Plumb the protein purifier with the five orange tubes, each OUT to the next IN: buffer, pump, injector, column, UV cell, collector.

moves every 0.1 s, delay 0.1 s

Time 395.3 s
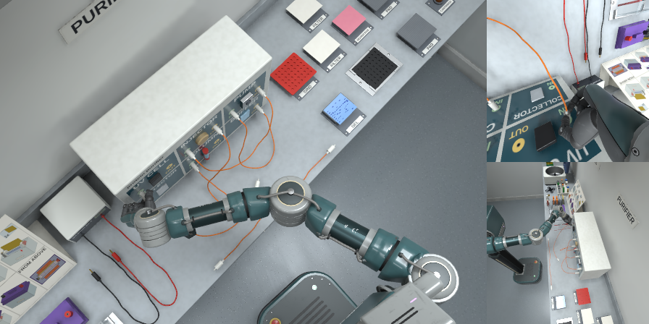C575 R434817315485549586454573450003t520533607i519557608m506546562r490543556l478542551e529772303

R502500502
hold
hold
hold
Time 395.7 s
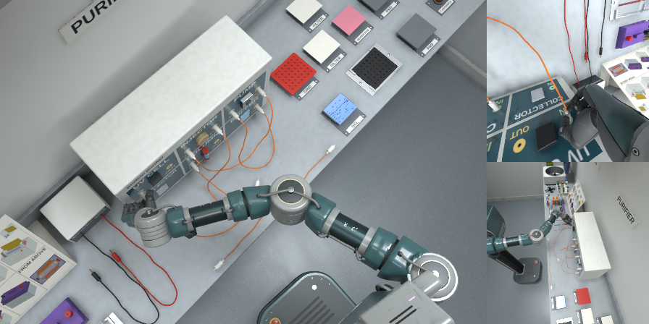C575 R434818315485549586454573450003t520533607i519557608m506546562r490543556l478542551e529773304

hold
hold
Rt500526482
hold
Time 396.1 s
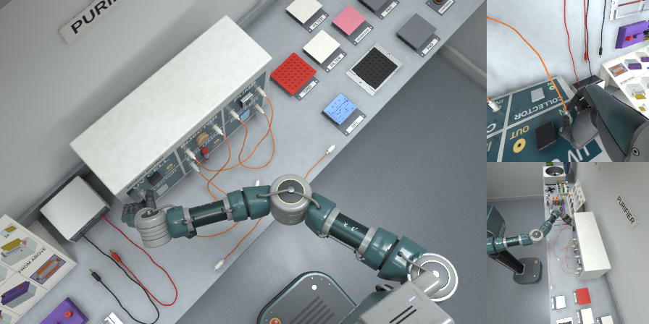C575 R434818315485549586454573450003t520533607i519557608m506546562r490543556l478542551e529773304

hold
R501500501t499519488i504481487
R502500500t499506497i501494497
Rt500499500i500501500
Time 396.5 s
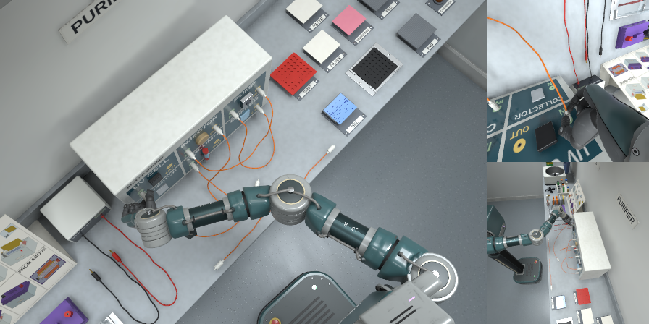C575 R434818315485549586453573450003t519533607i519557608m506546562r490543556l478542551e529773304

Rt500498500
R503499499t500497500i500502500
R505499497501499501500t500497500i500502500
R509500494505494504500t500495500i499507500m500499502r500499502l500499501
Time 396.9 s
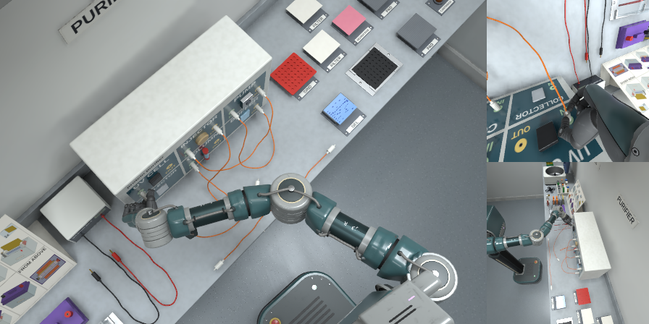C575 R435818315484549586453573450007t519530607i518560608m506546562r490543556l478542551e530773305

R511500492509488508500t499498500m500499506r500498504l500498504
R513501492512483512500i499504500r500497505l500499503
R513501492514480514500t499501499m500500506r500499506l501499505
R513502492516479515500t499501499i500499499m500500506
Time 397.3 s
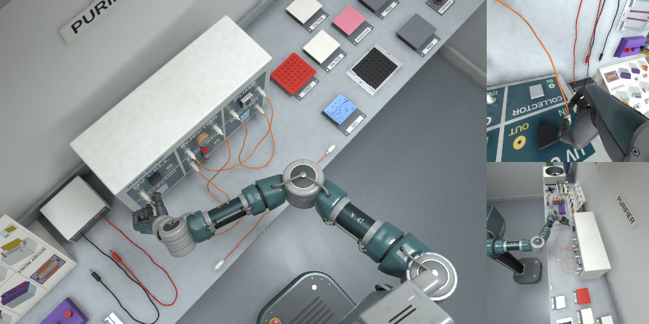C575 R439817312458529586452574452012t519528607i517565608m506544568r490540561l478540555e541777317

R512501492516479514500r500501503l500500503
R509501492514481512500t499501500m500499504r500500502l500500502
R506501494511485510500m500500502r500500502l500499502
R503501496506491506500m500500501l500500501
